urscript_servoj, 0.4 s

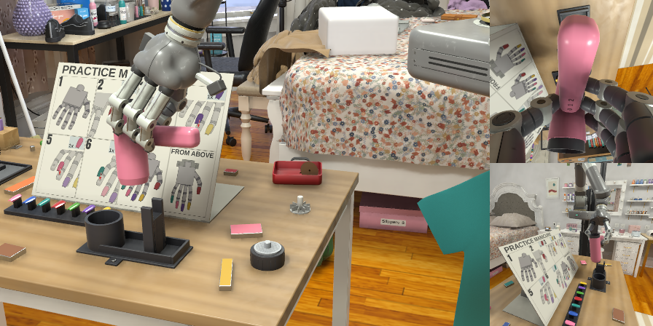R joints -44 40 26 108 -80 31 1, 370 550 222, 33 28 -90, -47 88 10, 25, tips 0 -27 175, 30 22 176, 0 21 176, -30 31 179. Torso joints 883. Base. Camera -633 968 558, 80 -49 -35, -53 -85 -2
servoj([-0.7742, 0.7011, 0.4489, 1.8921, -1.3982, 0.5324, 0.0161])
rq_move(214)
set_thumb([0.000, -0.027, 0.175])
set_index([0.030, 0.022, 0.176])
set_middle([0.000, 0.021, 0.176])
set_ring([-0.030, 0.031, 0.179])
set_torso([0.883])
set_base([0.000, 0.000, 0.0000])

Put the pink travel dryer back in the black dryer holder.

servoj([-0.8939, 0.8253, 0.3714, 1.7512, -1.5468, 0.5727, -0.0295])
rq_move(238)
set_thumb([0.000, -0.008, 0.167])
set_index([0.030, 0.014, 0.173])
set_middle([0.000, 0.015, 0.174])
set_ring([-0.030, 0.013, 0.173])
set_base([0.000, 0.000, -0.0004])
